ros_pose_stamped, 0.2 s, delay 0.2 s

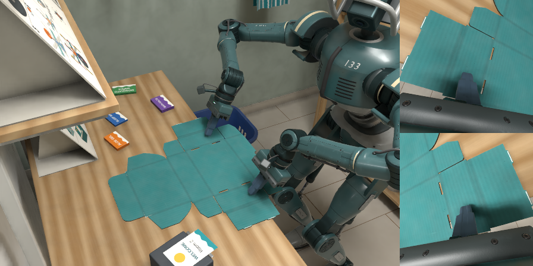R 492 -160 878, 49 13 -86, -12 -97 -21, 0. L 491 146 878, 49 -13 -86, 9 -98 19, 0. Base. Camera 996 892 1840, -31 -70 -64, -91 42 -2
right_pose: {position: {x: 0.4918, y: -0.1602, z: 0.8782}, orientation: {x: -0.961, y: 0.083, z: -0.248, w: 0.088}}
right_gripper: {position: 0.0000}
left_pose: {position: {x: 0.4912, y: 0.1465, z: 0.8782}, orientation: {x: 0.962, y: 0.069, z: 0.251, w: 0.083}}
left_gripper: {position: 0.0000}
base: {forward: 0.0000, left: 0.0000, turn_left: 0.000}

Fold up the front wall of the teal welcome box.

right_pose: {position: {x: 0.4777, y: -0.1315, z: 0.9046}, orientation: {x: -0.960, y: 0.065, z: -0.266, w: 0.065}}
right_gripper: {position: 0.0474}
left_pose: {position: {x: 0.5231, y: 0.1721, z: 0.9238}, orientation: {x: 0.944, y: 0.144, z: 0.234, w: 0.185}}
left_gripper: {position: 0.0010}
base: {forward: 0.0001, left: 0.0000, turn_left: 0.000}
